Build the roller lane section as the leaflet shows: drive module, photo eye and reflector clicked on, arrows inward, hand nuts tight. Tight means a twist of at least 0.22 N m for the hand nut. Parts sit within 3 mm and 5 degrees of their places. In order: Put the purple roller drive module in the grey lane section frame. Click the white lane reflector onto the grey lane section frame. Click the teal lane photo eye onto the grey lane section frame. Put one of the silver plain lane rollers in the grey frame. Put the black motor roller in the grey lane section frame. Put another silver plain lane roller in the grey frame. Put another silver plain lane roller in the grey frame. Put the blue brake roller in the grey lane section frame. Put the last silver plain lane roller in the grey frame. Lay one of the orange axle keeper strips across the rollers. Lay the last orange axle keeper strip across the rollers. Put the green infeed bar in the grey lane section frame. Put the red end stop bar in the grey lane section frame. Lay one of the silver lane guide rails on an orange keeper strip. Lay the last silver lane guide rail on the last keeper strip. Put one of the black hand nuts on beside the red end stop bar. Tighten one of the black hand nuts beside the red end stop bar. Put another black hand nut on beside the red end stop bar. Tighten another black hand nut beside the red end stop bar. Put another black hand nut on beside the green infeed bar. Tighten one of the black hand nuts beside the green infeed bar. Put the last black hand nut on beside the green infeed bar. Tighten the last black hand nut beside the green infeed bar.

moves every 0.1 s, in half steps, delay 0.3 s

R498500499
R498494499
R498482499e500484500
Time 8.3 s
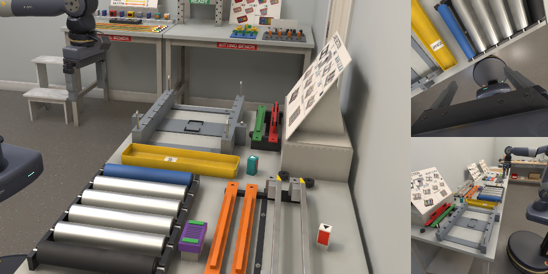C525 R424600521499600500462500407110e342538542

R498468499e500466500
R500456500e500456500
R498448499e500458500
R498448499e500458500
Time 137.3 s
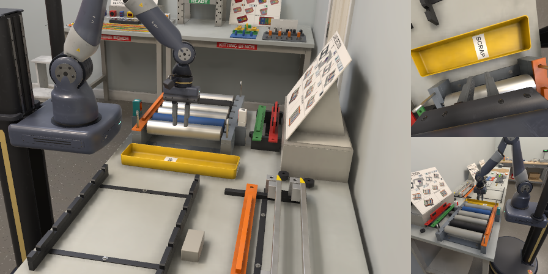C525 R483644571496599485402499517026e434519583

R545504395490500502500
R543504394488500501500
R543506394489500499500
R545506395491500500500
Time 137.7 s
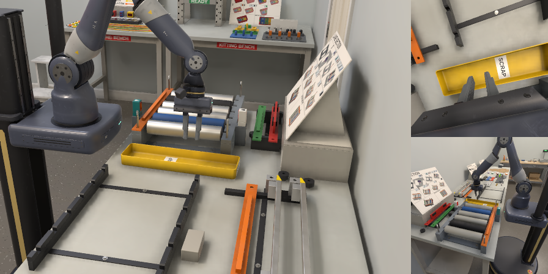C525 R491645552495598479401499517026e441524574

R545504395490500502500
R543504399489500499500
R543506399489498499500
R545506395491498500500
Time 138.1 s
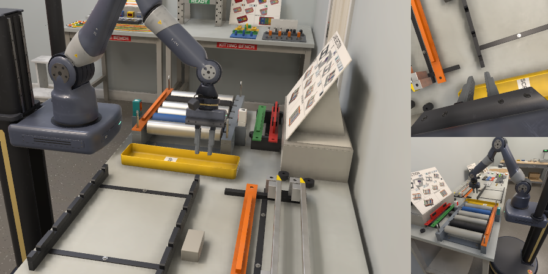C525 R502647526494596472401499517026e449531564

R545506395491500500500
R543506394491500500500
R543510399493500501500
R542512401493500501500
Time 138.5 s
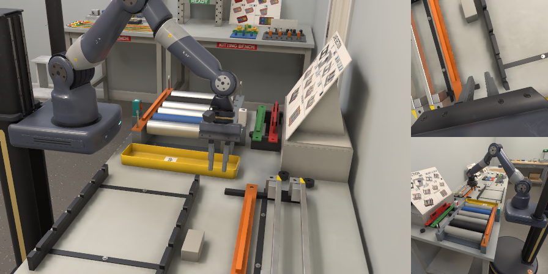C525 R512648504494594466401499517026e456541554

R541520404493500501500
R535526415494500499500
R527532438
R517532464496498498500
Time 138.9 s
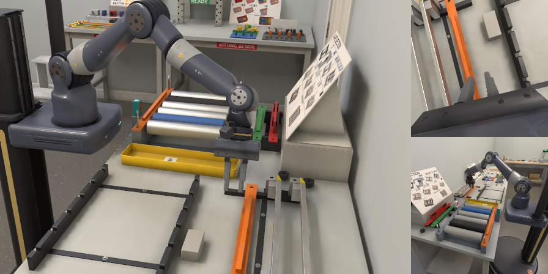C525 R520650484492592462401499517026e462556544

R508522484
hold
hold
hold
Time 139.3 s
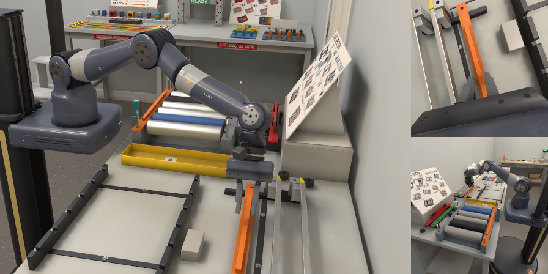C525 R527657468492591459401499517026e466573536

hold
hold
hold
R498496504
hold
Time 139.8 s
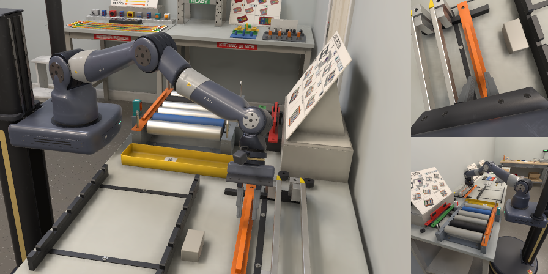C525 R528658467493591458401500517026e467574536

hold
R497500501
hold
R496506498
R495520496
R495530496501500503500
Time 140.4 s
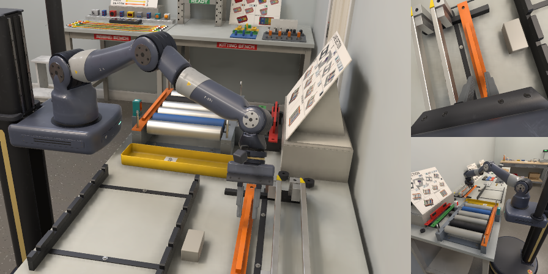C525 R528658467493591458401500517026e467573536

R496532494
R495524496500500500500
R496510498
hold
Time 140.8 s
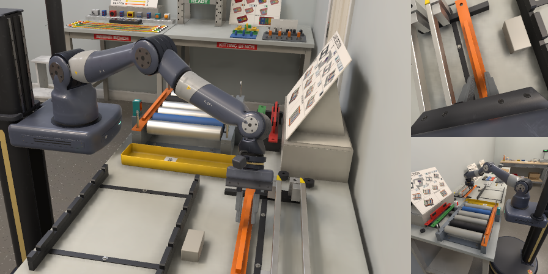C525 R527662466492591459401499517026e467576535

hold
R500498500500500500474
hold
hold
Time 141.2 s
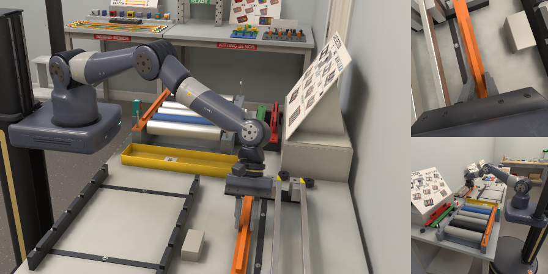C525 R527665466492591459401499517026e467579535

hold
hold
hold
R498484504
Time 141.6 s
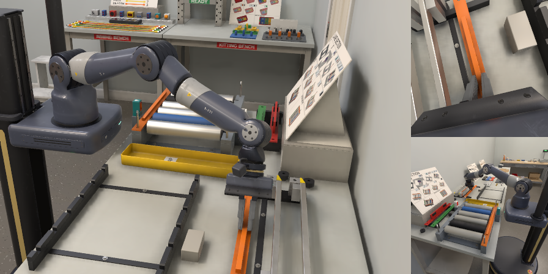C525 R527665466492591459401499517012e467579535

R497460505
R500430513
R500410529
R499406548
R499412568
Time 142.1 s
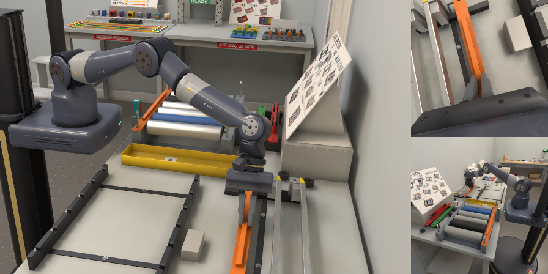C525 R527660466492591459401499517012e467577535

R499432586
R501448598
R500464604
R500474608
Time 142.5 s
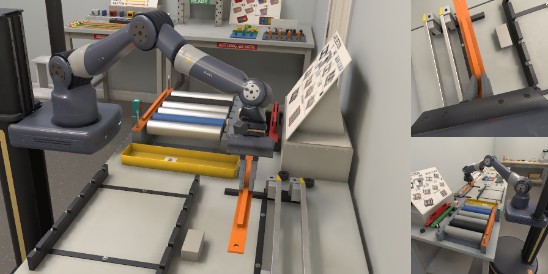C525 R527642478492591458401499517012e464561542

R500480613
R501484611
R501488611
R500488613
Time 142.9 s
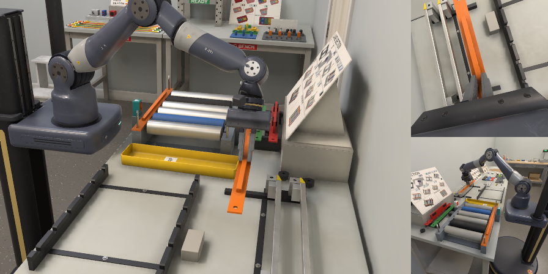C525 R528635501492591458401499517012e462547554

R498488612
R499488610
R500488613
R499488610
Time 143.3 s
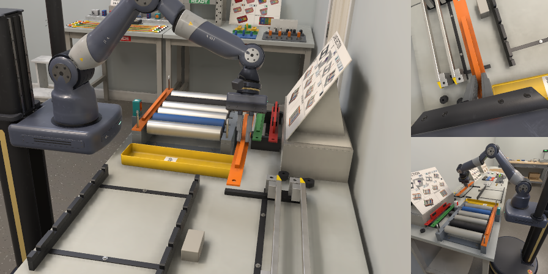C525 R528632525492590458401499517012e460540567

R499486610
R499488610
R499488610
R499488610
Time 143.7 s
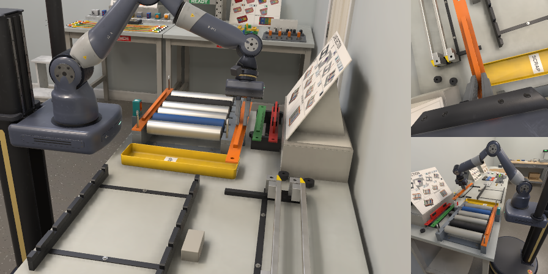C525 R528630549492590458401499517012e459537578

R500488608501500498500
R499488610
R499488610
R499488610
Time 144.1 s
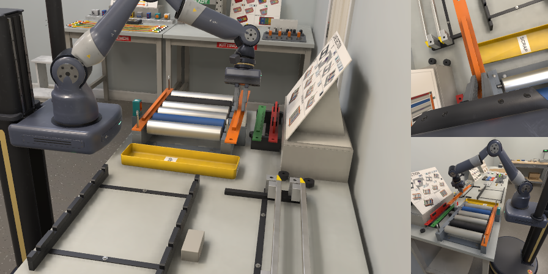C525 R529628573492590458401499517012e458536589

R498490607
R498494607
R498500607
R499506601
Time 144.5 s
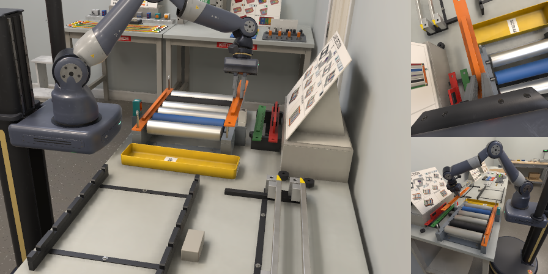C525 R529626597492590458401499517012e458538601

R499516581
R500526553
R498524528
hold
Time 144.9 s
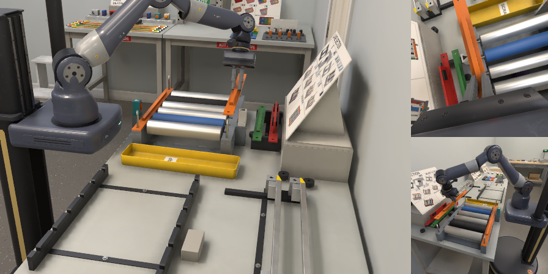C525 R529627620492590458401499517012e460543612

hold
hold
hold
hold
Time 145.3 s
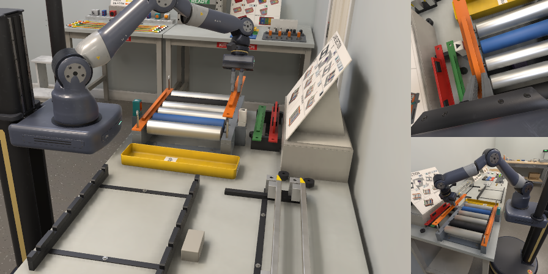C525 R529631625492590458401499517012e462548616

R497498496
hold
R497496496
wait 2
R497506496
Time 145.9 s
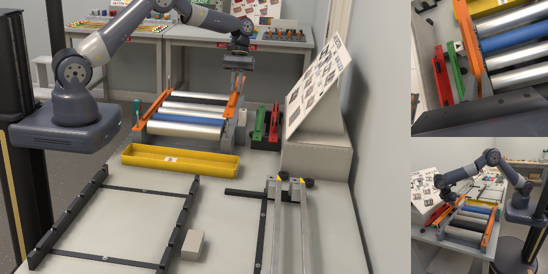C525 R529631625492590458401499517012e462547616

R495518496
R497522496499500502500
R498518499
R498510499
R496502498
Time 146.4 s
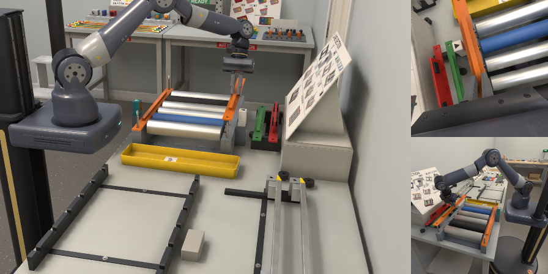C525 R529634625492590458401499517012e462548616

hold
hold
R498514499
R498534499
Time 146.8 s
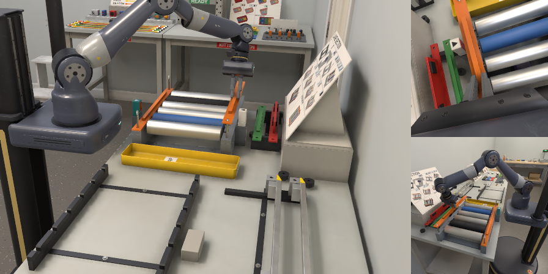C525 R529637624491590458401499517012e463549617

R496546498
R496546498
R496542498
R496532498
R496516498
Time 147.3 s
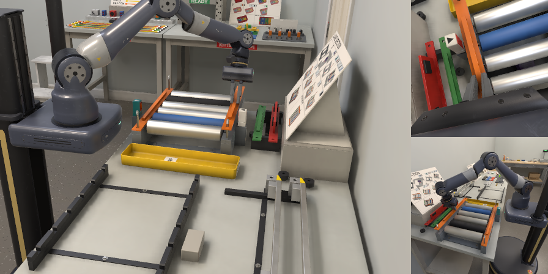C525 R529644624491590458401499517012e465552617

hold
hold
R496500498500500500514
hold
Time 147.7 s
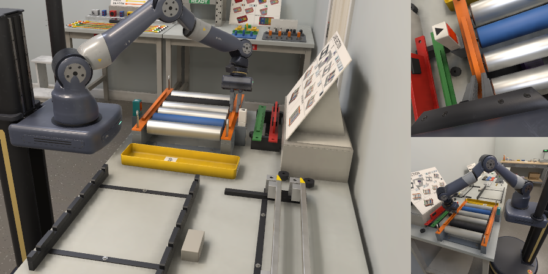C525 R529651624492590458401499517012e466555618

hold
hold
R501496498
R506476496503500499500
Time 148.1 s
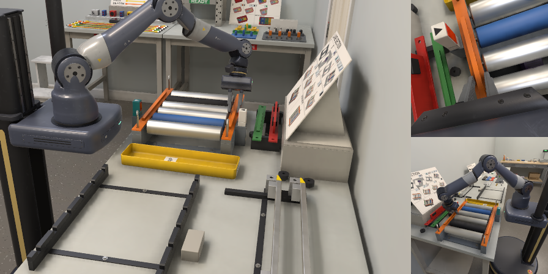C525 R528651624492590458401499517025e466555618

R516456494507500499500
R535456492517500497500
R552470489529500496500
R561484487535500492500
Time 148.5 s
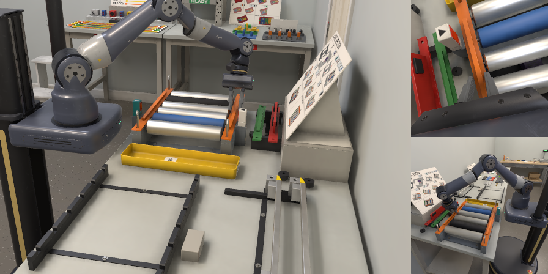C525 R530648624492591459401499517026e466555618

R561496489537500493500
R558512490536500495500
R558524490532500493500
R542534491522500495500
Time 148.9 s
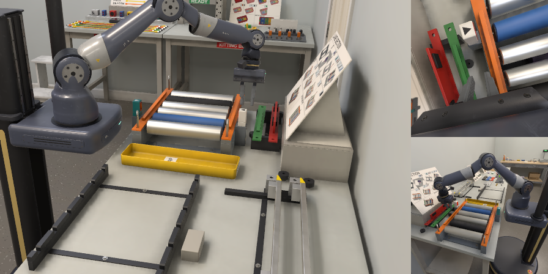C525 R541643622496598479401499517026e468553611

R520538494512500497500
R506526496
hold
hold
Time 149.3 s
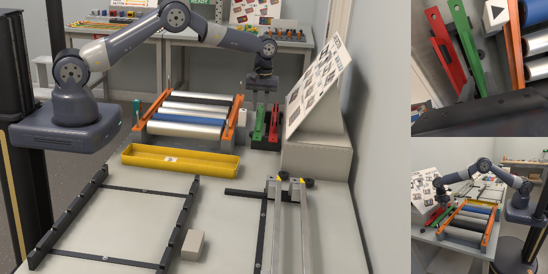C525 R552649621498600498401499517026e474560604

hold
R498510499
R498522499
R498526499
R498522499
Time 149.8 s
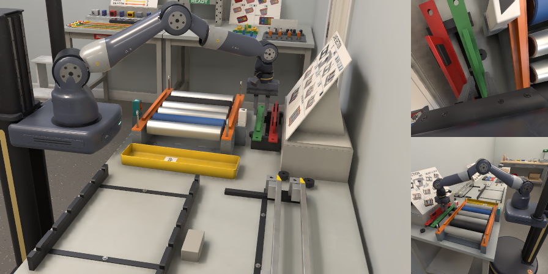C525 R553651621499600500401499517026e475562603

R498514499
hold
hold
R496498498500500500475
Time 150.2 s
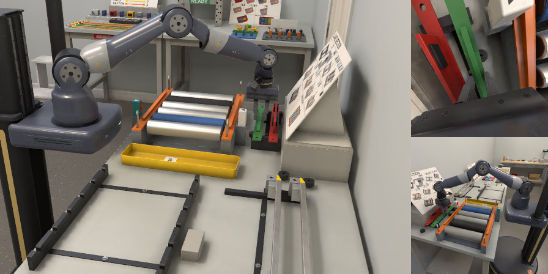C525 R553656621499600499401499517026e476565604

hold
hold
R498498499
hold
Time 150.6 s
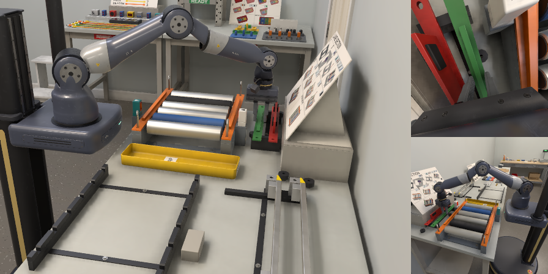C525 R553657621499600499401499517023e477565604

hold
R498494499
R498472499
R497444501501498498500
R489414508501496498500
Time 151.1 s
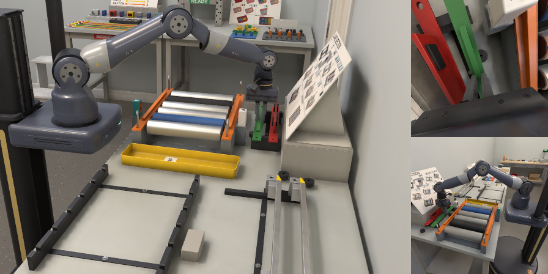C525 R552657621499600499401499517011e477565604

R480398519500490500500
R461402541500476500500
R443422566500460500500
R428454583499444502500
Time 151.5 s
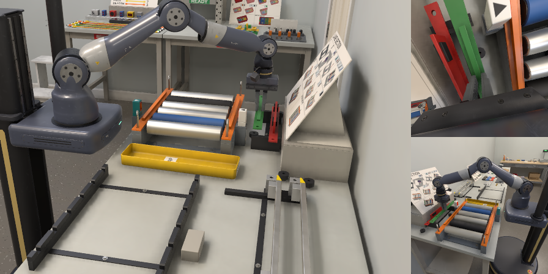C525 R551644622500600500401500515011e474560604

R422484591499432502500
R423498588500430500500
R424496586500428500500
R426496582502428501500
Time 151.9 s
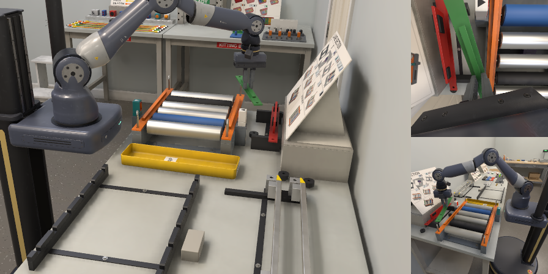C525 R539631637499600499402499480011e464547609

R428498583502428501500
R426498587500428500500
R423498590500430500500
R425500584500438500500
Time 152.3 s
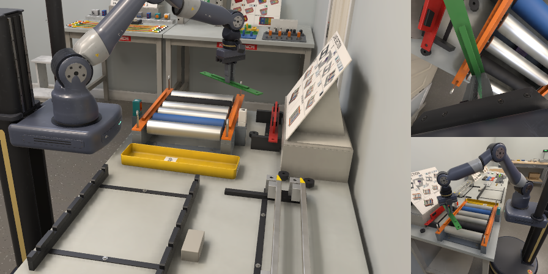C525 R525631654500600499423499437011e455541617

R432502574500448500500
R446504559501464503500
R462504544502476501500
R481502522
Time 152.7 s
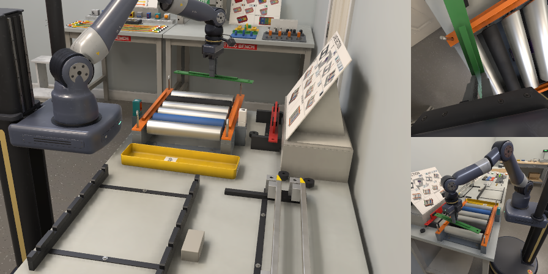C525 R509631673500600499464499407011e447539626

R491500505500498500500
hold
hold
R501506498
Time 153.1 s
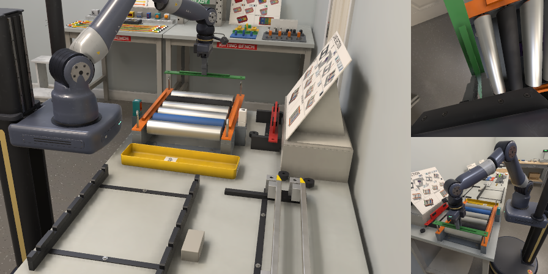C525 R501633683500600499483499401011e444539631

R501516498
R499522497
R499520497
R499512497
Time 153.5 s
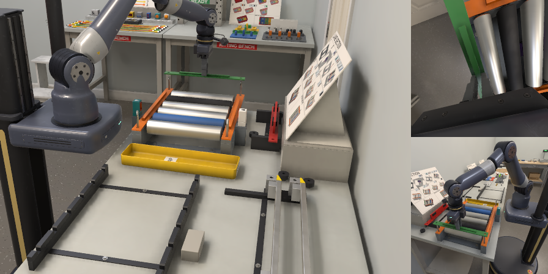C525 R501634683500600499483499401011e444539631

hold
hold
hold
R498514499
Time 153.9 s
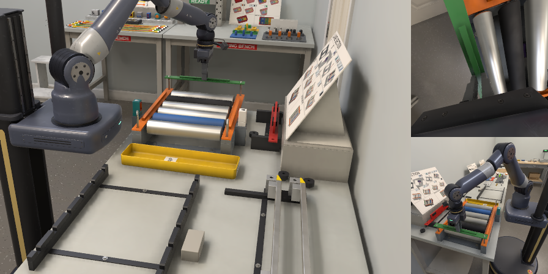C525 R501638683500600499483499401011e445541632

R498532499
R497544496
R497544496
R499540497
R498530499
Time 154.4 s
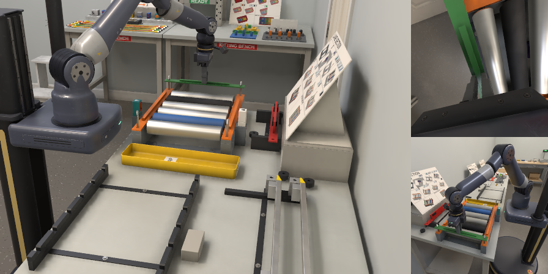C525 R501642683500600499483499401011e446542633

R498516499
hold
hold
R498500499500500500510
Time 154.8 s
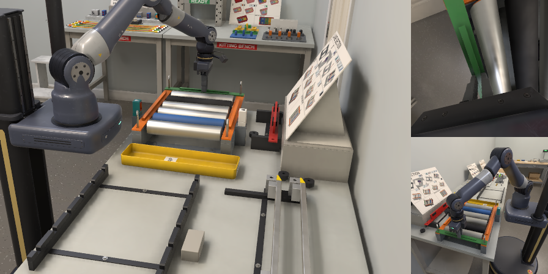C525 R501651683500600499483499401011e448546635

R498500499500500500508
hold
hold
R503492493500502500500
R512478484500506500500
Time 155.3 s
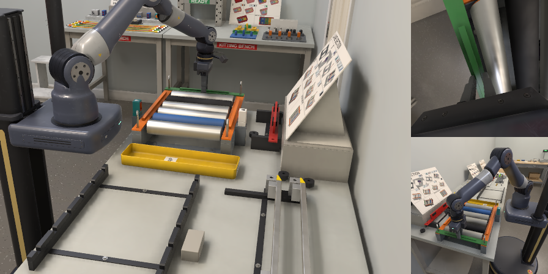C525 R501651683500600499483499401019e448546635

R531468468501516498500
R548470450503528499500
R565478431503540499500
R577484421503550499500
